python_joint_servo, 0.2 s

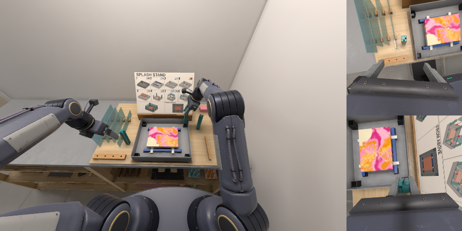R joints -24 56 -37 62 36 71 -100, 609 -83 169, 1 40 -92, 100 -2 0, 24. L joints -16 -8 -27 114 -19 57 -21, 367 328 261, 25 -7 -97, -27 -96 0, 110. Torso joints 576. Base. Head 0 47. Camera 52 1 730, 68 0 -73, 0 -100 0
right.servo_j([-0.427, 0.970, -0.652, 1.090, 0.623, 1.247, -1.754])
right.gripper.move(0.024)
left.servo_j([-0.281, -0.144, -0.463, 1.988, -0.336, 0.996, -0.360])
left.gripper.move(0.110)
torso.move(0.576)
base.move(0.000, 0.000, 0.000)
head.move(-0.001, 0.820)

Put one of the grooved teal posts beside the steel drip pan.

right.servo_j([-0.415, 0.985, -0.641, 1.103, 0.628, 1.218, -1.770])
right.gripper.move(0.000)
